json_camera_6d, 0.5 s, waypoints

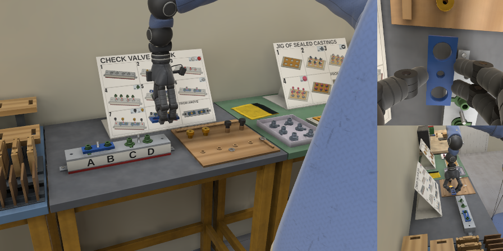R -84 -34 1130, 1 93 37, 39 34 -86, 28, tips 0 -26 176, 15 25 178, -15 25 178. Camera 520, 0 -92 -39
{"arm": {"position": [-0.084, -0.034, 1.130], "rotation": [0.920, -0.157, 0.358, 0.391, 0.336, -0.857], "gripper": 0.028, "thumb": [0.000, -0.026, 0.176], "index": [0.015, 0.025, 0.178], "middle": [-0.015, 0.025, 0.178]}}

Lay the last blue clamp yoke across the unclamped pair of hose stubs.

{"arm": {"position": [-0.150, -0.001, 1.062], "rotation": [0.920, -0.153, 0.361, 0.392, 0.335, -0.857], "gripper": 0.014, "thumb": [0.000, -0.010, 0.170], "index": [0.015, 0.013, 0.174], "middle": [-0.015, 0.012, 0.174]}}
